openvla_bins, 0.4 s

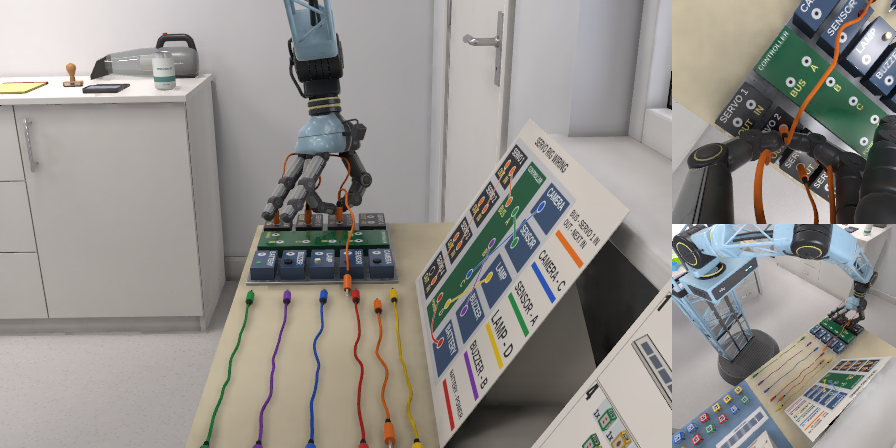R 3 -24 1317, 12 99 11, -82 16 -54, 3, tips 0 -14 158, 30 123 159, 0 13 162, -30 126 156. Base. Camera 463, -2 -94 -33

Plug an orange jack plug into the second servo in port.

128 136 131 128 128 128 0 128 128 128 128 128 128 128 128 128 128 128 128 128 128 128
